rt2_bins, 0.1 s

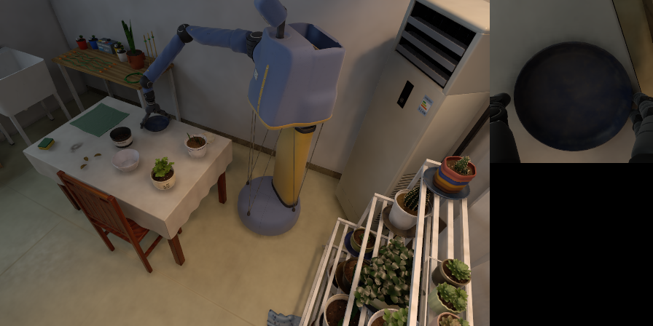R 761 -583 757, 1 1 -100, -97 -23 -1, 152, tips 0 -112 163, 15 112 165, -15 111 165. Base. Camera 738 1299 2140, -25 -65 -72, -94 35 2

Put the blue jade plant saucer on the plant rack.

0 128 128 128 128 128 128 0 128 132 131 128 125 130 128 125 130 128 128 128
